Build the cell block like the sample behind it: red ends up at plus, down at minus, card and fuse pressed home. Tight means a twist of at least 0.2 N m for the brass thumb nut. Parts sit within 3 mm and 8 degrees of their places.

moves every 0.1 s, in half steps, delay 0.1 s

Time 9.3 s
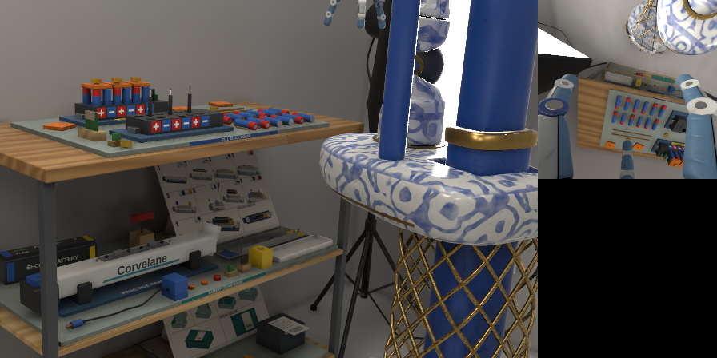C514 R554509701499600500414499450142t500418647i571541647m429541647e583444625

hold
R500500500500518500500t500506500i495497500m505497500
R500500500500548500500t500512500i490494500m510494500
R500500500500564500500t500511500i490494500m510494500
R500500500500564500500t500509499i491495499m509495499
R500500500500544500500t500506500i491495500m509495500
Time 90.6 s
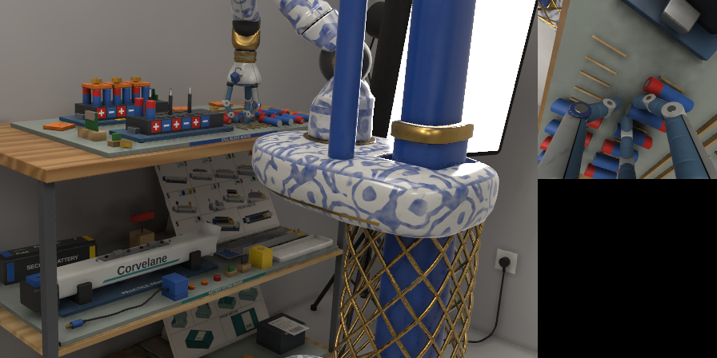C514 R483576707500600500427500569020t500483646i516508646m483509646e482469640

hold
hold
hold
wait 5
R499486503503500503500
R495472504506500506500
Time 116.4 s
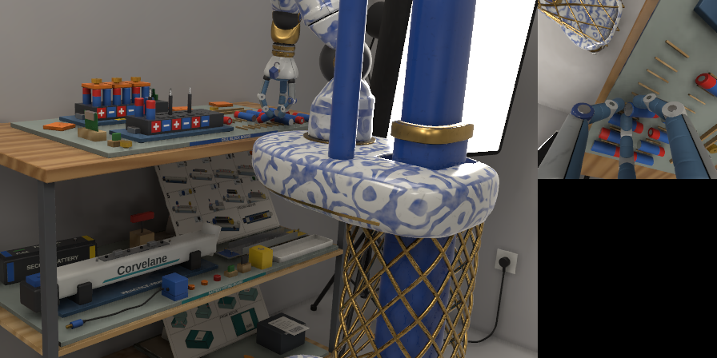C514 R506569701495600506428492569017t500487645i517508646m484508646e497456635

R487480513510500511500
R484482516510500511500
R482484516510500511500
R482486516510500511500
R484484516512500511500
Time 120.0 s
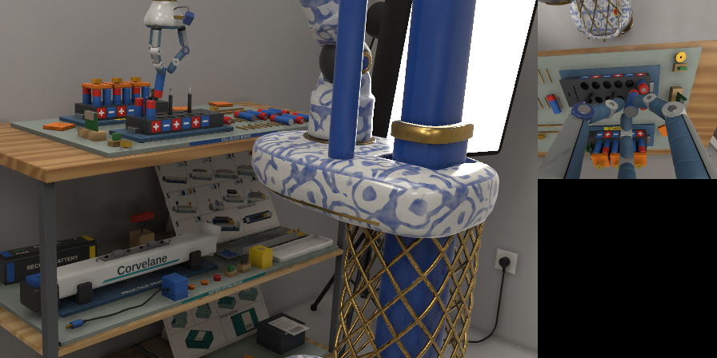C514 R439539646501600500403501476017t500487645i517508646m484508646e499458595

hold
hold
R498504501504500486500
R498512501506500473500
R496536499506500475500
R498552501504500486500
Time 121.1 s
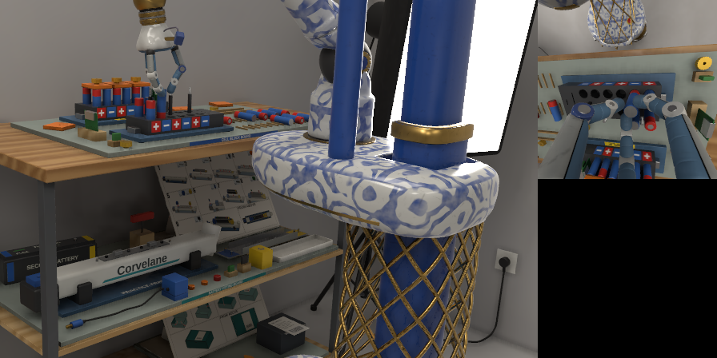C514 R439552646517599504404517477017t500487645i517508646m484508646e487468592

R500532500
R500520500
hold
hold
hold
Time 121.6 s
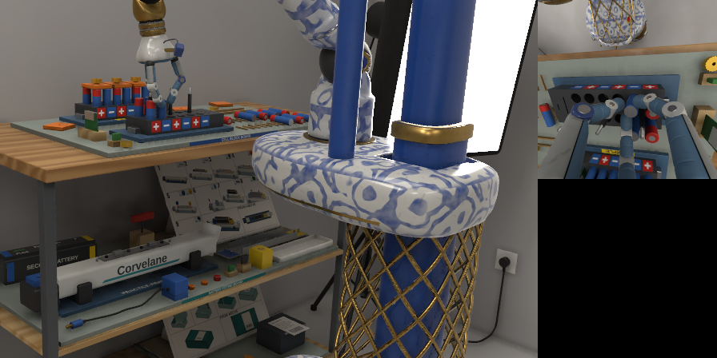C514 R439558646516599504404517477017t500487645i517508646m484507646e485469592

Rt500499500m504500499
Rt500496500i498501499m501501499
Rt500493501i501502500m499503500
Rt500493501i501503500m498503500
Rt500496501i501502500
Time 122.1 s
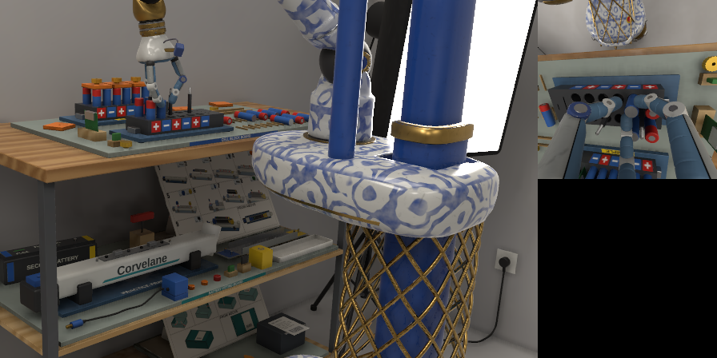C514 R439558646516599504404517477023t500481646i518509646m483509646e486469592

Rm498503500
R500486500
R500458500
R510434511501506502500t500498500i501501500m498501500e521480506
R526424534501518504500
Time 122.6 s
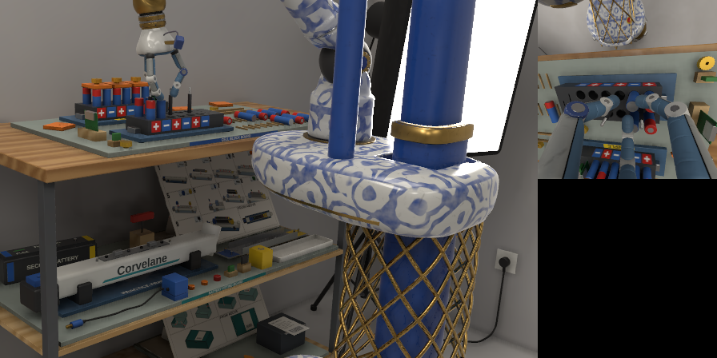C514 R439552646516599504404517477028t500479647i519511646m481512646e487468592

R541440560502534506500m499500500
R554474583505546509500i501500500e509484527
R565502595505554509500e497494528
R568510598505556509500e488496535
R566510598503556510500e485498543
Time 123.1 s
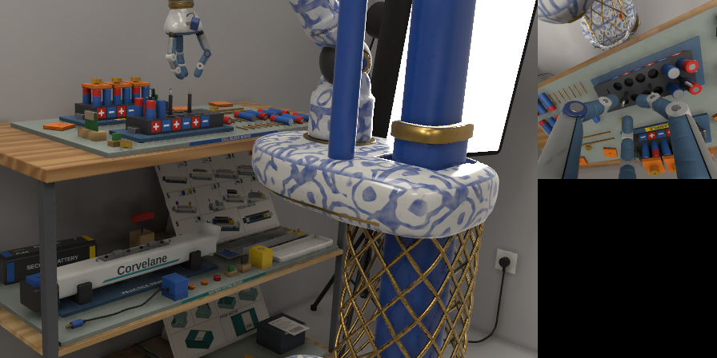C514 R452543665510599502402510515030t500477647i520511646m480512646e491463598

R566508598503556510500e480502549
R565516597503554510500e476508556
R563528591501552508500e472512564
R552550576500544506500e470520562
R536578553502530506500e466526551
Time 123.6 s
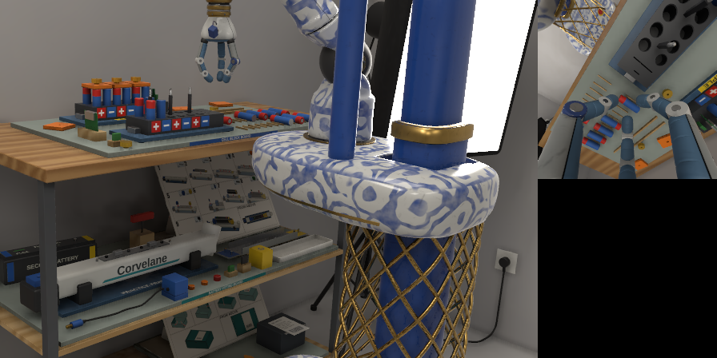C514 R467547689503600500418502557030t500477647i520511646m480512646e485464613

R519582527501516504500e468528536
R508566510
R501540502
R499516498502500499500
hold
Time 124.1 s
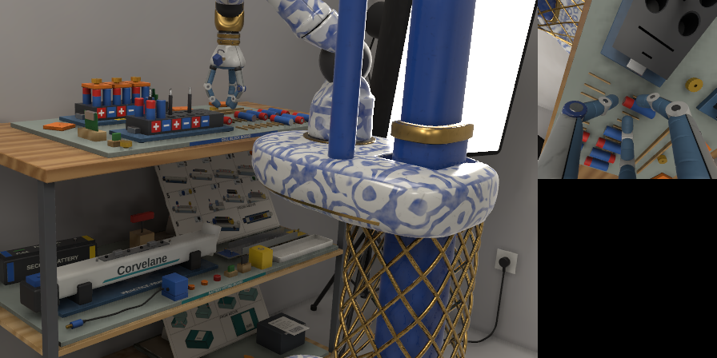C514 R472565696500600500427500569030t500477647i520511646m480512646e479469623

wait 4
R500500500
hold
hold
R509520510
R518540517
R516546516
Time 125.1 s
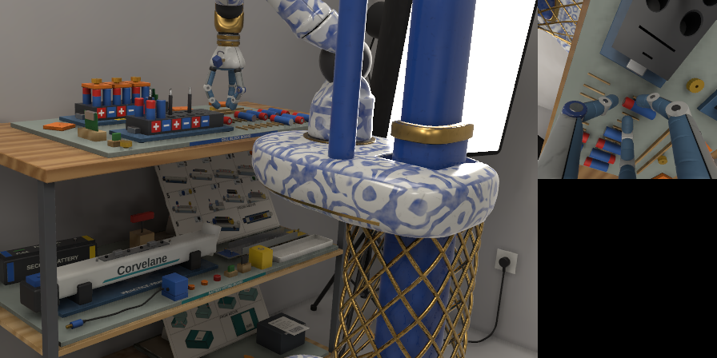C514 R473566697500600500427500569031t500477647i520511646m480512646e478470623

R509540508
R505528503
R501516502t500503500i498499500m502499500
R500508500t500505500i496498500m504498500
R498504501t500505500
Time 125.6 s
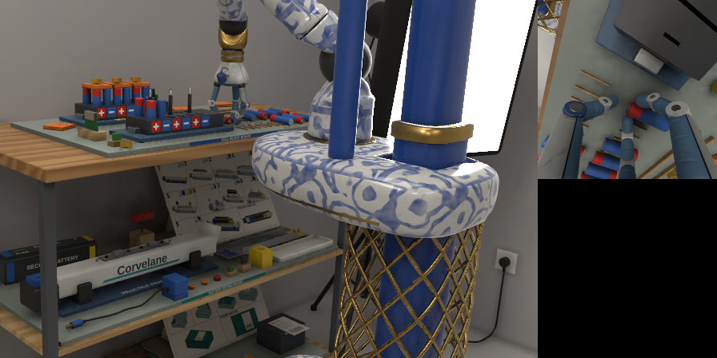C514 R475576699500600500428500569030t500477647i520511646m480512646e476473628

Rt500505500i500501500m504498500
R499500503m504498500
Rt500501499i497500499m501499499
Rt500502498i494498498m503498498
Rt500501499
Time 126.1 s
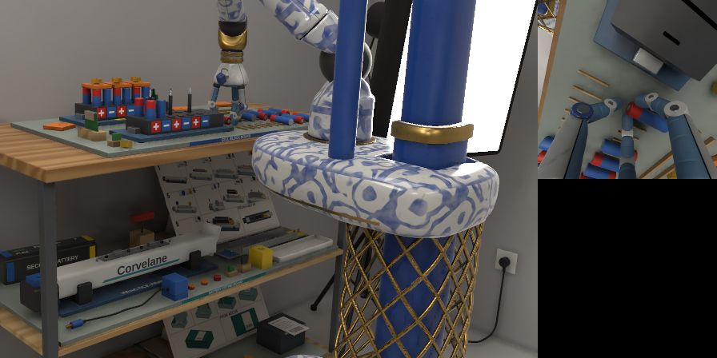C514 R475576699500600500428500569021t500484646i519509646m484509647e475473629

Rt500502500m503499499
Rt500501500
Ri495499499
hold
Rt500501500i495499499m504499499
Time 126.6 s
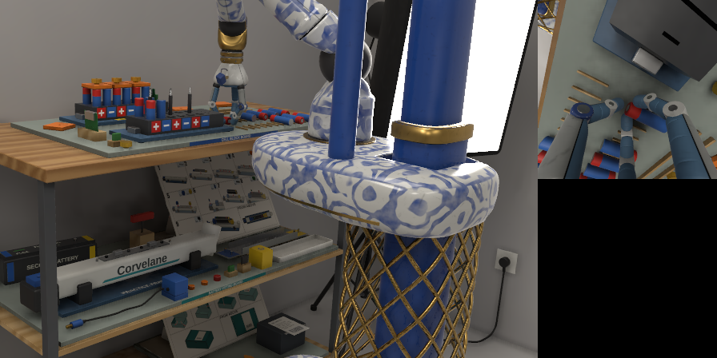C514 R475576699500600500428500569018t500486645i517508646m484508646e475474629

Ri495499498
R500496500
R499488503501500504500m505499498e502496493
R497478503504500505500
R495474504506500506500
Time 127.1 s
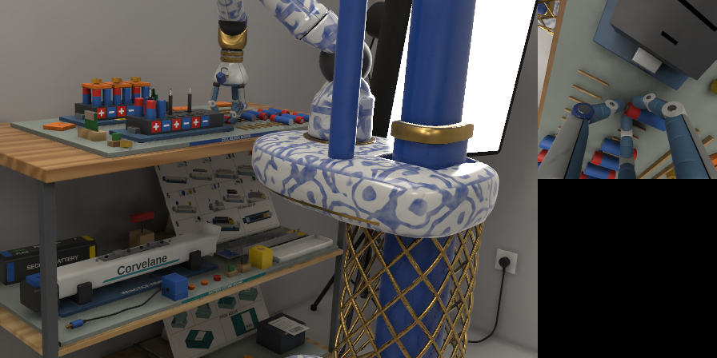C514 R475575700499600500428499569017t500487645i517507646m483508646e476473628

R494474506507500508500
R492474509509500510500
R490476509509500510500
R487480511510498511500
R486482515513500513500
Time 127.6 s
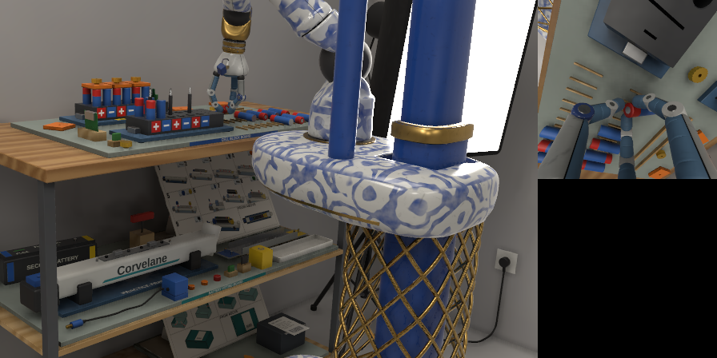C514 R472568702492599507428489568017t500487645i517507646m484508646e480468625

R484484516513500513500
R484486516513500513500
R484486516513500513500
R483482514513500513500
R487476511510500511500e516486491
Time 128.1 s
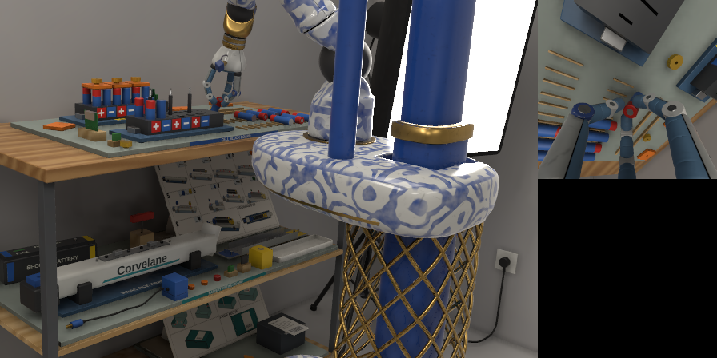C514 R468564706480596518430473566017t500487645i517507646m484508646e485463624

R492476509507500508500
R497486503504500505500
hold
R500500500
hold
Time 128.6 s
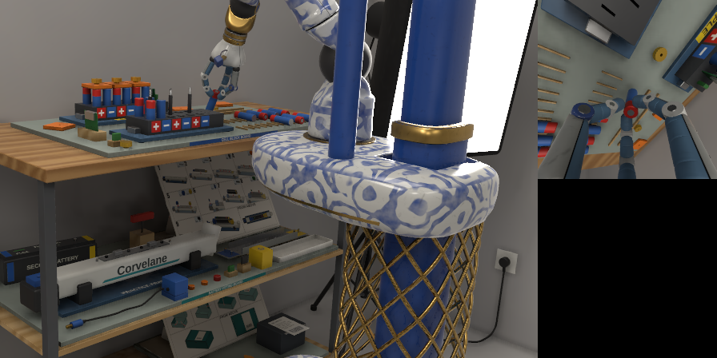C514 R466560708474594524432465564017t500487645i517507646m484508646e488461623

hold
hold
hold
R499470496501496497500
R492440488503488495500
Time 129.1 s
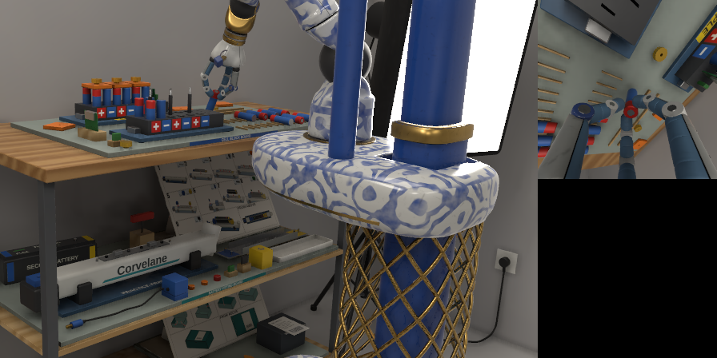C514 R466560708474594524432465564017t500487645i517507646m484508646e488461623

R478430465502468487500e523486455
R463438445504450480500e519490450
R455452433503438476500e516492453
R454466429503436476500
R452472429501434477500
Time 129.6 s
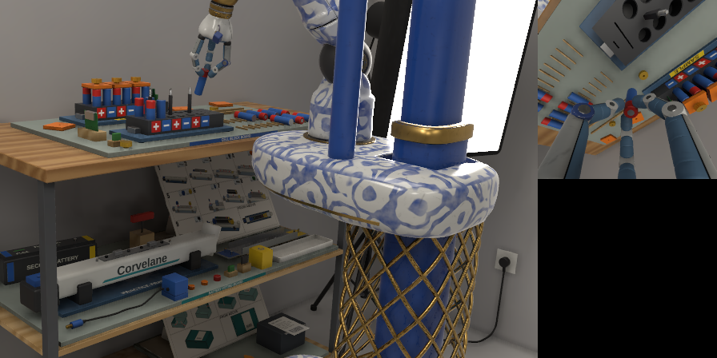C514 R459545697480596519411474537017t500487645i517507646m484508646e494458612

R452472429500432479500
R452472431498432480500e511496488
R452474431496434482500e505500490
R452474429494434483500e503500495
R454474429493432484500e501500502
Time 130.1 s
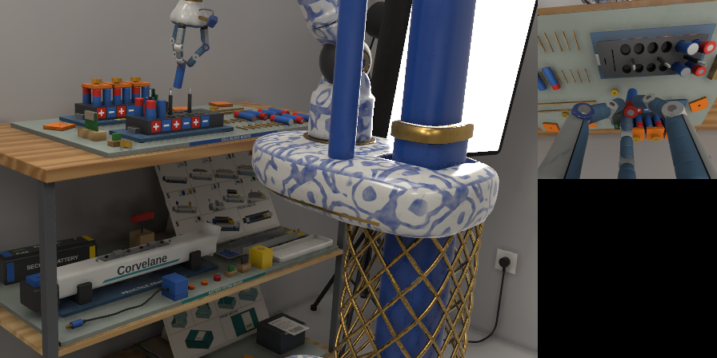C514 R446538678490599510403493477017t500487645i517507646m484508646e497456607

R454482431491434486500e495502504
R456494436490438489500e489506504
R471516457493458492500
R487532479497480497500
R496526493498492501500
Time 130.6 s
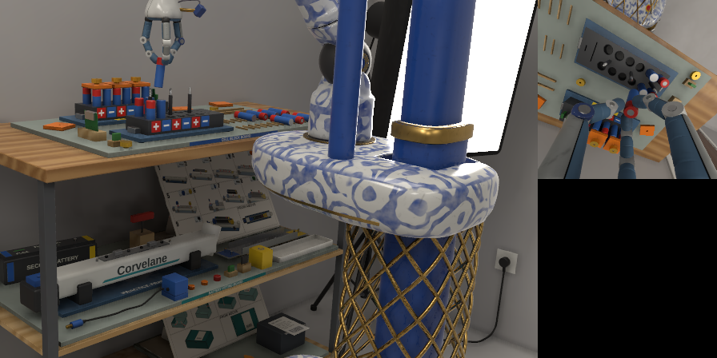C514 R436535661500600501429501429017t500487645i517507646m484508646e495458607

hold
R500500500
hold
hold
hold
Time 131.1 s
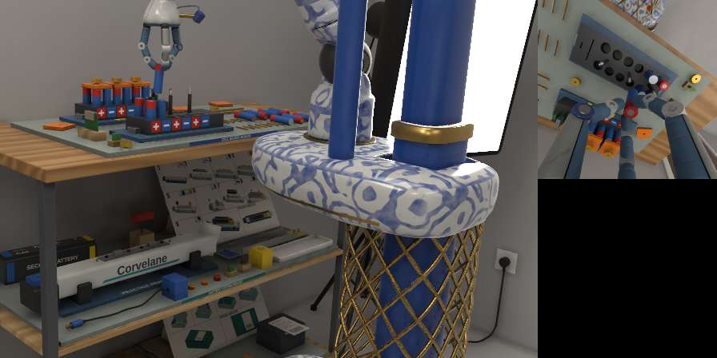C514 R435539660500600500432500427017t500487645i517507646m484508646e494458607

hold
R499508498510500491500
R497522497520500483500
R496542495517500486500
R499554496508500493500e474526477
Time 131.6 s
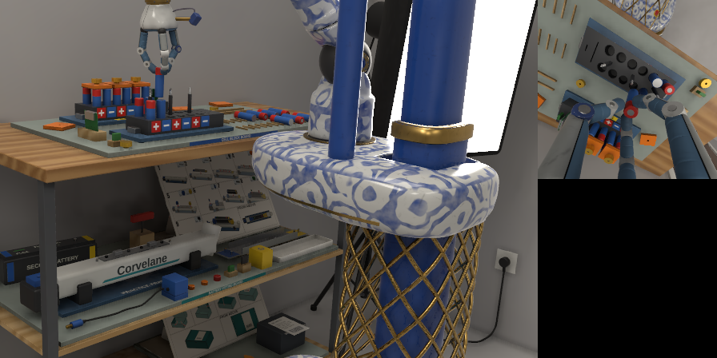C514 R435542659507599509432511427017t500487645i517507646m484508646e491461604

R503548501
R500534500
R500526500
R500528500
R500532500
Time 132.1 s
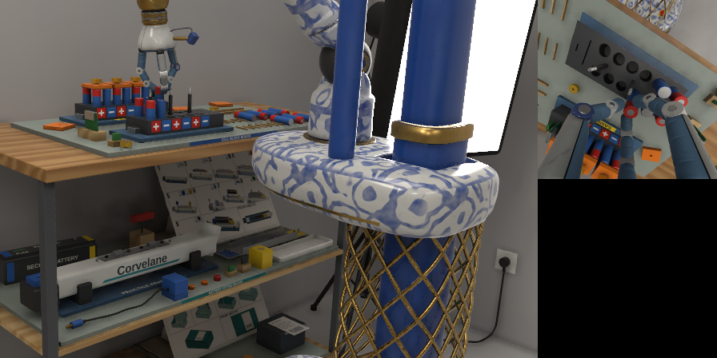C514 R435553660509599511432514428017t500487645i517507646m484508646e487465601

R500532500
R500518500
hold
hold
hold
Rt500498500i497501499m503500499
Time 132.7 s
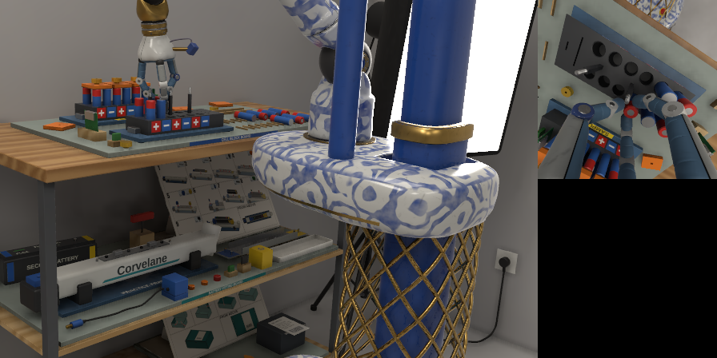C514 R435558659509599511432514428017t500487645i517507646m484508646e485467601

Rt500494501i500502500m500501500
Rt500492501i501503500m498503500
Ri501503501
Ri501503501
R500496500
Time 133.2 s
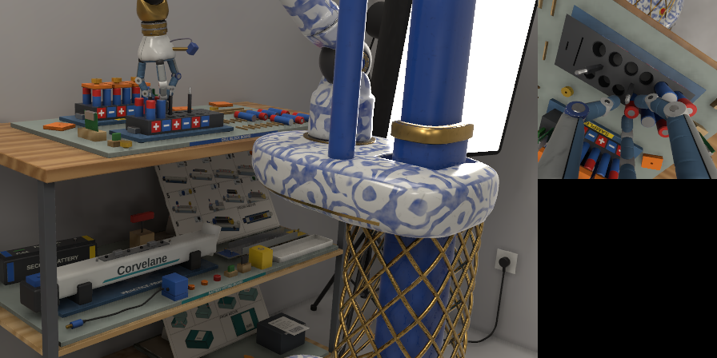C514 R435558659509599511432514428026t500479646i518510646m482510646e485467601

R502472499i501500500
R503444501t500498501i502500500m498501501e520484496
R511416507501504502500e529476499
R523406513501512502500t500499500
R553434533501528504500
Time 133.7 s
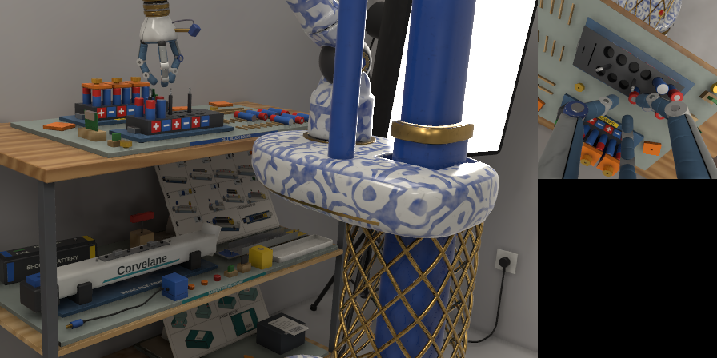C514 R436545660508599511431513429030t500477647i520511647m480512647e489463601

R580472552499542504500e536472514
R593506558500548506500e527480512
R595526559500550506500e519486513
R597534559500550506500e510492518
R597534559499550504500e503494522
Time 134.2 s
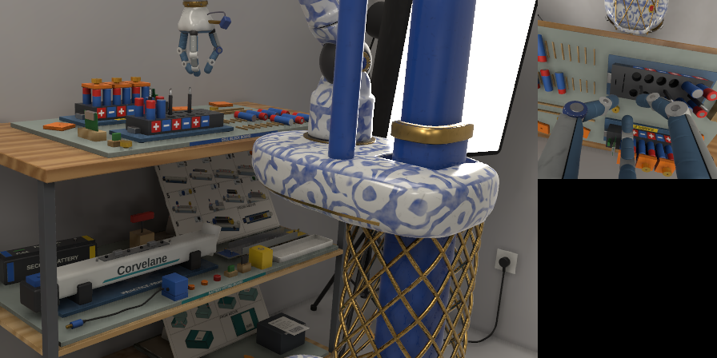C514 R458542674506600507408508462030t500477647i520511647m480512647e498456605

R594532558501550504500e496498527
R595532559501550504500e490500535
R595532559499550504500e486502542
R595534559499550504500e483506552
R594534558499548503500e481508559
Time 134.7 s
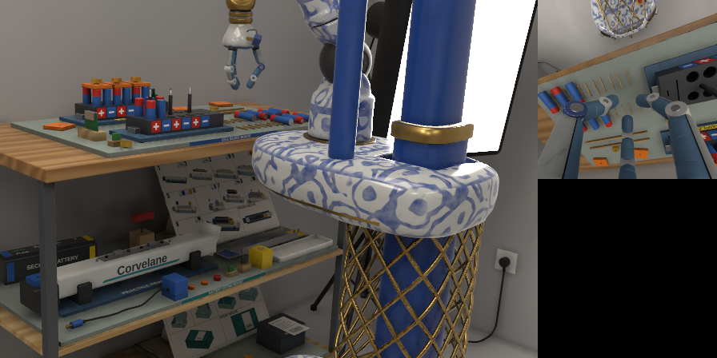C514 R484551690503600504400503507030t500477647i520511647m480512647e497455614

R594532558499548503500e482512567
R595532559499550503500e482516575
R593532558499550503500e484520581
R590530557499548503500e488524586
R584528552499544503500e494526584
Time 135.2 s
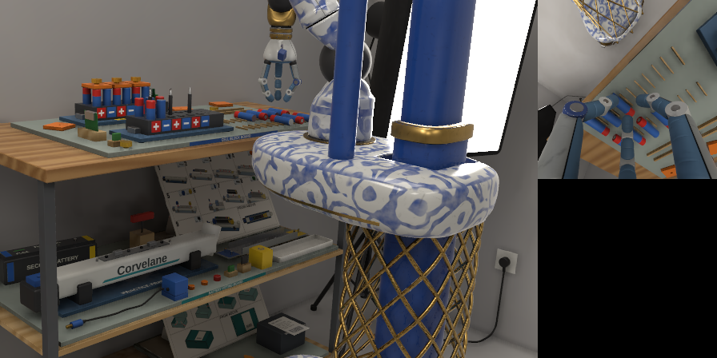C514 R506559704501600501412501547030t500477647i520511647m480512647e493459633

R566522542501534502500e498522566
R542514526500522500500
R521506512500512500500
hold
hold
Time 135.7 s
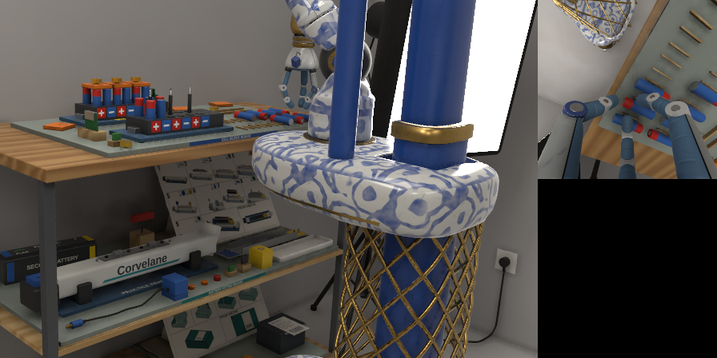C514 R521565714500600499428500569030t500477647i520511647m480512647e492464648

hold
hold
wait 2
R509520508
R518540515500498500500
R518546515
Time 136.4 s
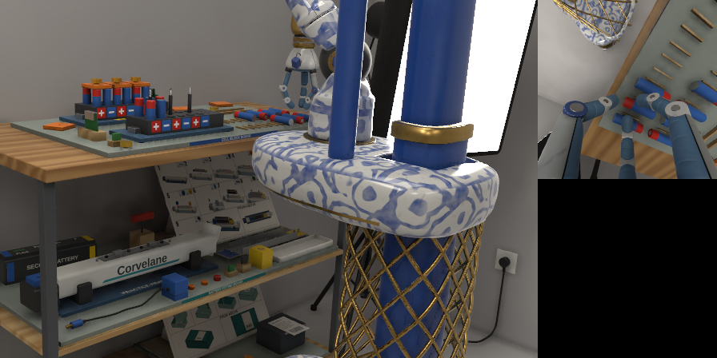C514 R522566714500600500428500569030t500477647i520511647m480512647e492464650

R509540508
R503528501
R501516502t500503500i497499500m503498500
R500508500t500505500i495498500m505497500
R498504501t500505500i495498500m505497500
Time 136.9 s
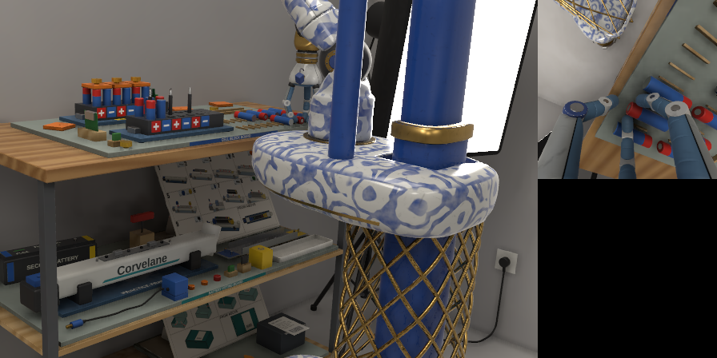C514 R524575716500600499427500569030t500477647i520511647m480512647e492468657

Ri497499499m502499499
R499500503t500502498i496498497m505498497
Rt500501499
Ri496498498
Ri496499499
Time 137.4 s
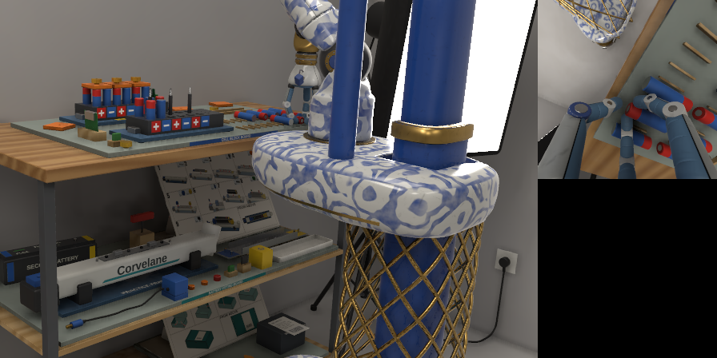C514 R524576717500600500427500569020t500484645i517509646m484508646e492468657

hold
hold
hold
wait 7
Rm504499498
R500498500i495499498m505498498e495504497
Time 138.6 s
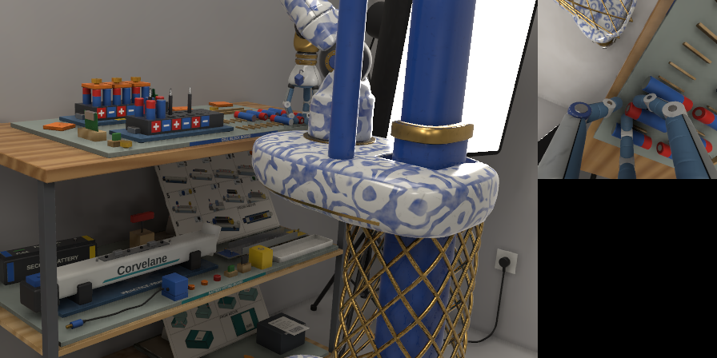C514 R524576717500600500427500569020t500483646i517508646m484508646e492468657

R498490501503500501500e498496492
R497480503506500504500e506486487
R497474503506500506500
R496474506507500508500
R492474507508500510500
